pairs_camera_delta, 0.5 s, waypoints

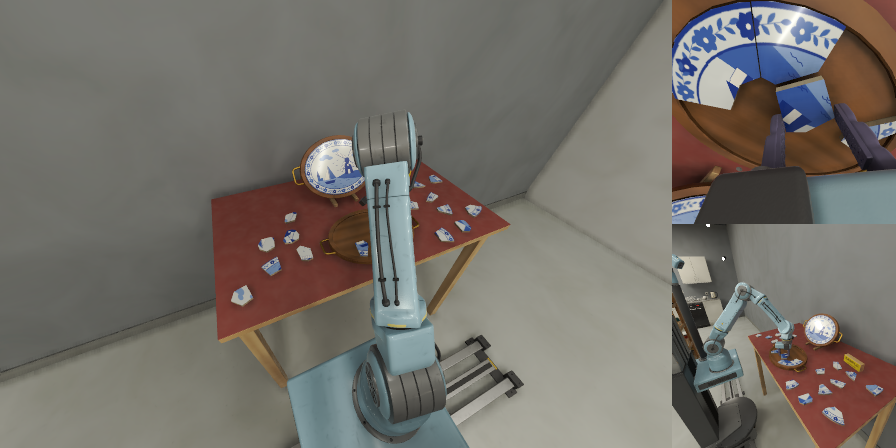R 179 10 823, 0 72 69, -25 67 -70, 50. Base. Camera 625, 0 -72 -69

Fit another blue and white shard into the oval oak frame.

position x=+0 y=+10 z=+10 rotation rx=+0.0 ry=-0.3 rz=-0.3 grip=-3
